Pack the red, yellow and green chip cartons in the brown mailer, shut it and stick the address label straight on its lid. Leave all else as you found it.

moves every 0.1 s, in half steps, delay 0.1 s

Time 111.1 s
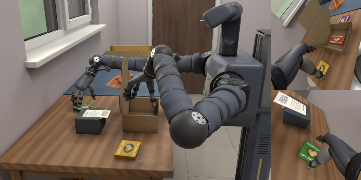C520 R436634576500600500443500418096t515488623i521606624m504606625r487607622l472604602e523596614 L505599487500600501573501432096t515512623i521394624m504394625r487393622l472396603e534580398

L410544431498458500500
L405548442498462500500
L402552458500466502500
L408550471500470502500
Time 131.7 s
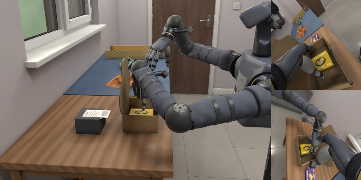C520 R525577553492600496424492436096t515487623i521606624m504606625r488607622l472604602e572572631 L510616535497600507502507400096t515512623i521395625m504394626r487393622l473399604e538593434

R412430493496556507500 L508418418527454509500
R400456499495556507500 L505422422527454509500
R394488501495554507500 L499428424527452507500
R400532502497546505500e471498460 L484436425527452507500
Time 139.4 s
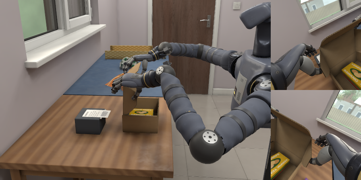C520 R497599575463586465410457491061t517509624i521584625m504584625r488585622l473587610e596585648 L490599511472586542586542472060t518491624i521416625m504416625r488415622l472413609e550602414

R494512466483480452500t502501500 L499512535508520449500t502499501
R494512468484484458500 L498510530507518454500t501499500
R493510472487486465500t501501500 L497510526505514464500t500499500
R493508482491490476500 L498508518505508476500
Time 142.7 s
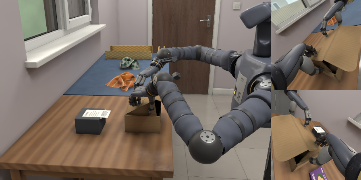C520 R512616564490596473421475444060t515510624i521585625m504585626r488585622l472587610e592587646 L508616519495596529565525429061t515491625i521416626m504415625r488415622l473414609e549602416

R456466504 L456468504
R471480502 L471478502i500501500
R489494502
hold
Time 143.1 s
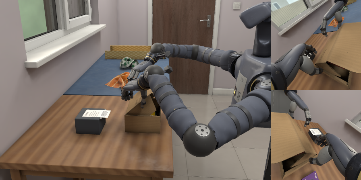C520 R505611565490596473421476443061t515509624i521585625m504585626r488585622l472587610e588586644 L501610519496596529566524429061t515491625i521415625m504415625r488415622l473413609e546600419

L502500500
R502496500t500496500i500504500m500504500r500504500l500503499 L496500499
R507484505502502500500t500488500i500512500m500511500r500512500l500510496e507486505 L480492500496506499500
R518464510502506500500e515478509 L463484503494516499500e490488510
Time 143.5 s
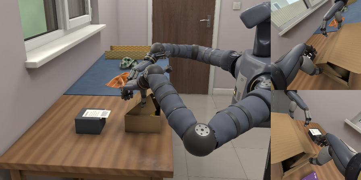C520 R506610565490596473421475444065t515507625i521587625m504587626r488587622l472589609e589584644 L500610519496596528565524428061t515491625i521416625m504415625r488415622l473413609e546599420

R532446504504510503500l500506498e520472510 L449494518490530498500e470482549
R544436492505512505500 L444512538486540497500
R549432467507516507500 L444528558484548497500
R552438443507520507500 L448540569482552496500
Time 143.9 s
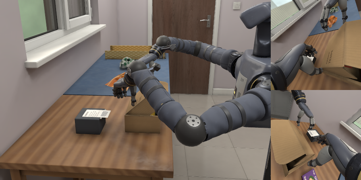C520 R513598565485596477418475449084t515497624i521596625m504596626r488596622l472597606e592578646 L489611525504598520546516413061t515491625i521416625m504415625r488415622l473413609e538596436

R549454418509522508500 L461546572482552498500
R544474403509524508500 L478554569482552498500
R537500405507522505500 L497558555486544499500
R526522422505516505500e436468440 L511558537490534500500
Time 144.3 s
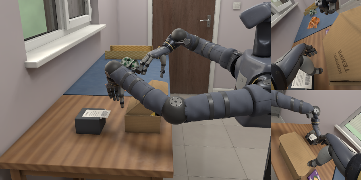C520 R522590549476596485412472460084t515497624i521597625m504596626r488596622l472597606e583570639 L483620538511599506513504401061t515491625i521416625m504415625r488415622l473413609e534593459

R514536452503510505500 L517546518494518501500
R502542480 L520530504496506499500
R496538497498500502500 L515514499
R495530503497500505500
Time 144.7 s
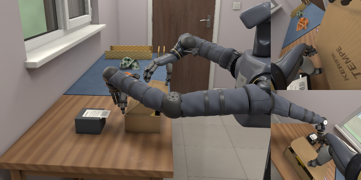C520 R525597538472596490410470467084t515497624i521597625m504596626r488596622l472597606e573569631 L487630543513599498496499400061t515491625i521416625m504415625r488415622l473413609e534596467

R495524503496500507500
R494522501
R489522502500498502500
R485524503
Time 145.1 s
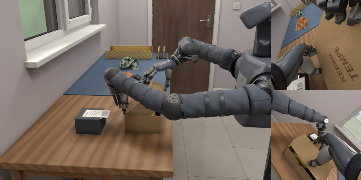C520 R524602539469594488411467468084t515497624i521597625m504596626r488596622l472597606e573573632 L488630543513599498497499400061t515491625i521416625m504415625r488415622l473413609e534596467

R481522502500500500500
R479520502500502498500
R480518500503500495500t499501500
R478518500504500491500
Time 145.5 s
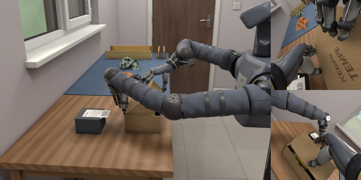C520 R520607539470595489411468468085t516496624i521597625m504596626r488596622l472597606e572576632 L488630543513599498497499400061t515491625i521416625m504415625r488415622l473413609e534596467

R475518501504500491500
R475516501504500491500t498503500e491496492
R482510500e493496493
R492502500500500498500t498504501e498498498
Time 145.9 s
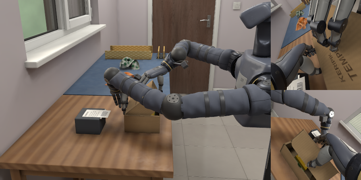C520 R515610539477597492409476467087t516495624i521597625m504596626r488596622l472597606e570575630 L488630543512599498497499400061t515491625i521416625m504415625r488415622l473413609e534596467

Rt498505501 Li500499500
R500500500
Rt498506501
R498518500503500495500
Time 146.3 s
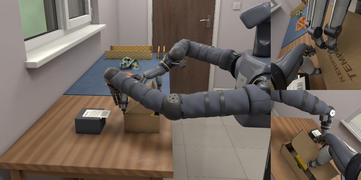C520 R515610539478597492409476467086t516495624i521597625m504596626r488596622l472597606e570575630 L488630543513599498497499400061t515491625i520416625m504415625r488415622l473413609e534596467

R496536499505498485500t498506501 Li501500500
R500540500504498493500
R504532501498500508500 Lt501499500
R506520501497500505500i500499500 Lt501500500
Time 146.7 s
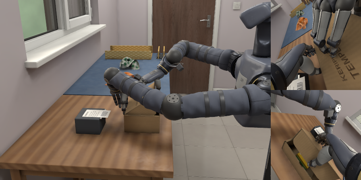C520 R515617539483598494408482466085t515497624i521597625m504596626r488596622l472597606e569578629 L487630543513599498497499400061t515491625i521416625m504415625r488415622l473413609e534596467

R502514500502500492500t498505500
R503512495504510489500 L492494500
R510516490504520491500i500496501 L484488501
R510514492503516495500m500499500e482492478 L485488501
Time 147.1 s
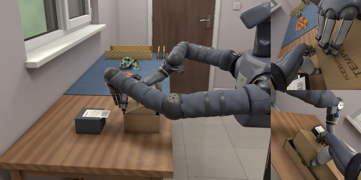C520 R516619539484599494406483469086t514497624i521599625m504597625r488596622l472597606e568578628 L487630543513599498497499400061t515491625i521416625m504415625r488415622l473413609e534595468

Ri500496501
Rt500505501i500495501m500497500
Rm500496500
Ri500494501
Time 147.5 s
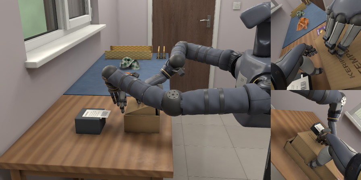C520 R517620538485599496404485475087t514497624i521599625m504599625r488596622l472597606e566577625 L485628543513599498497499400061t515491625i521416625m504415625r488415622l473413609e534593470

Ri500493501m500495500
Rt501506501 L498500500
Rm500495500
Ri500493501m500495500 L498500502
Rt501506501m500495500
Ri500493502
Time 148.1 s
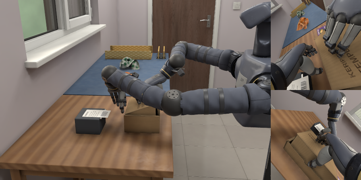C520 R517620538485599496404485475086t514497624i521598625m504598625r488596622l472597606e566577625 L485628543513599498497499400061t515491625i521416625m504415625r488415622l473413609e534593470

Rm500495501
R505506497501506494500t501507502i499492502 Lt500494500i500507500m500507500r500507500l500507500
R508510491502520490500t500507501 Lt500489500i500512500m500512500r500512500l500512500
R509514485503530486500m500495500 Lt500489500i500512500m500512500r500512500l500511500
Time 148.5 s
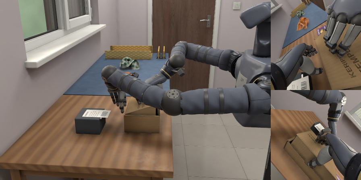C520 R517620538487599497403486479084t516498625i521597626m504597625r488596622l472597606e564577623 L485628543513599498497499400054t515488625i521420625m504419626r488419622l473418609e534593471

R509514487504528482500t500502500i500498500m500498500r500496500l500497501 Lt500489500i500505500m500505500r500505500l500505500
R508512491501520484500t500504500 L499496496502498502500t500497500i500505500m500505500r500505500l500505500
R505512493501514486500t500505501i500499500m500497500 L494486489505490505500t500497500m500504500
R505512495500508488500t500504500i500498500r500503500l500503499 L487480483508480510500i500502500m500502500
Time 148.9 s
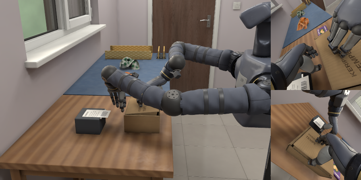C520 R518622536495600500400495495080t516502625i521595626m504598625r488593622l472594607e560576617 L485628543512599499497499400035t515477625i521428625m504428625r488428622l473426609e534593470

Rt499500500i500499500r500498500l500498501 L482478478512470513500t500492498i499504499m500502499
R504502499501502496500t499498500m500496501r500503500l500502499 L482478478513464515500t500498500i500501500m500501500e506512418
R504486499t499492499i501503500m500498501 L482476478516458520500t500496499i500503500m500502500
R502472502500496498500 L480476476518454522500t499502500i500499500m500500501
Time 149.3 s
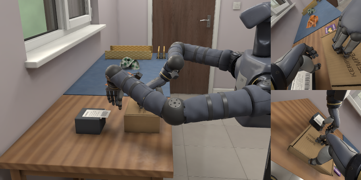C520 R519623535500600500400500499077t515503625i521594626m504596625r488594622l472595607e559576615 L480623539500600510521509403027t515473624i521433625m504432625r488431622l473429609e535596451

R496458511500488500500l500501500 L478478475518452522500t500501500i500499500
R489458522498476500500l500499501e526482534 L480480478518452522500m500499500
R485468536498464500500l501500500 L484482480518452522500
R481478545500454500500l500501500 L487484481518452520500
